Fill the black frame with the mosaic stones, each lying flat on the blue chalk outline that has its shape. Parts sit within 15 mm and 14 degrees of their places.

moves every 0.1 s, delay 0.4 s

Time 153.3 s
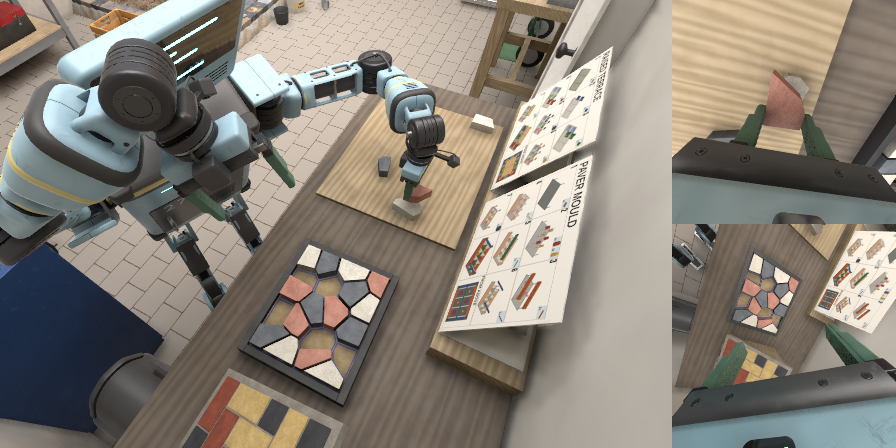C556 R471610338537593504590464523110e389603325 L551707413499600501443500418050e530662487

L479499439499524500500
L477500439500524500500
L475500440500524500500
L474500441499523500500
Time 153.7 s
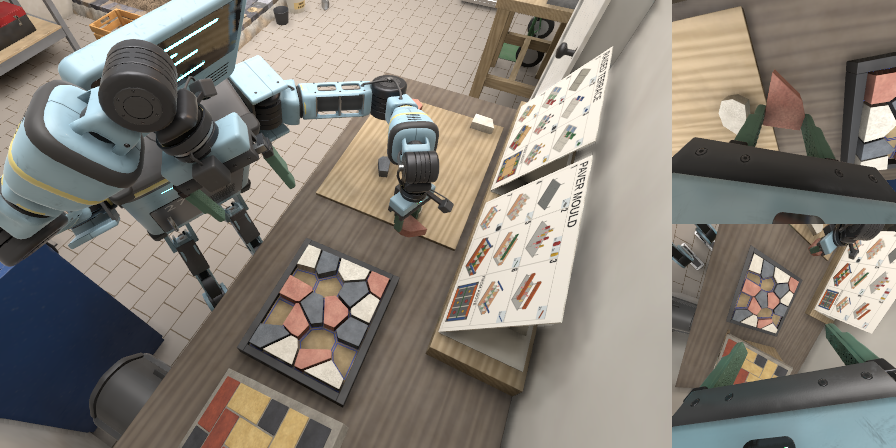C556 R471610338537593504590464523110e389604325 L543707386499600501417500444050e536664461

L472499441499523499500
L470499443499524499500
L469499443499524500500
L468501444500523500500
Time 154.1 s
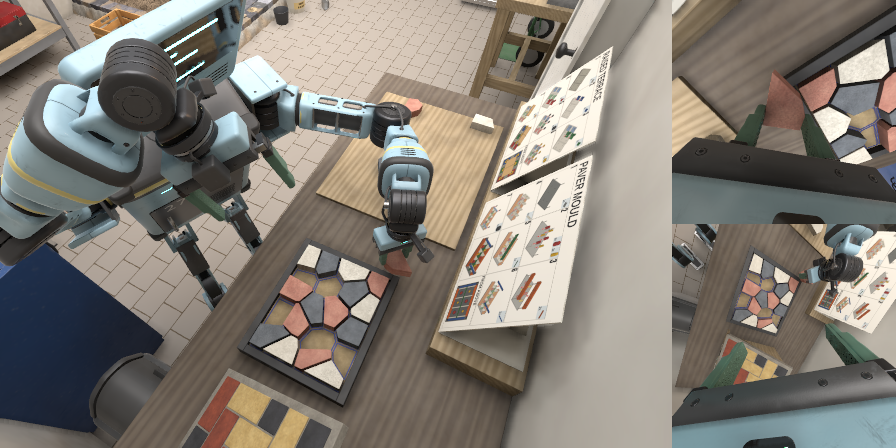C556 R471610338537593504590464523110e389604325 L532707359499600501403500477050e533665435

L467502446500523500500
L468504450499522500500
L472506457499519500500
L479505468499514499500
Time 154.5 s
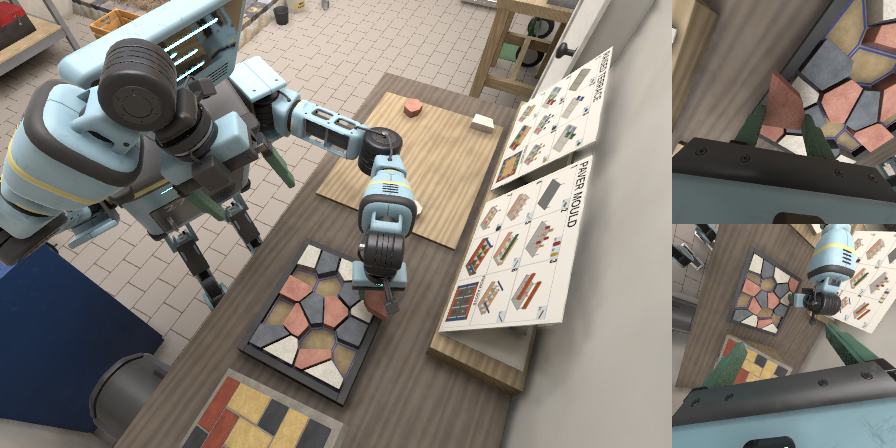C556 R471610338537593504590464523110e389604325 L520707337500600501400500509050e526664416

L486502478499510499500
L493500490499505500500
hold
hold
